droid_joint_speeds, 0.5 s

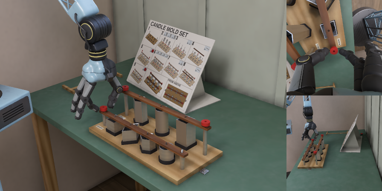R joints -20 37 -70 141 59 42 119, 371 -253 102, 1 0 -100, -82 57 0, 31, tips 0 -29 175, 30 100 175, 0 25 178, -30 98 175. Torso joints 519. Base. Camera -624 -1020 719, 77 47 -43, 50 -87 -5

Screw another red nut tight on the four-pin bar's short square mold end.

[0.29, -0.28, 0.40, 0.00, -0.32, -0.29, -1.45, 0.79, 0.000, 0.000, 0.000, 0.000, 0.037, -0.028, 0.000, 0.000, 0.000, 0.000, 0.039, -0.029, 0.000, 0.000, 0.000, 0.000]
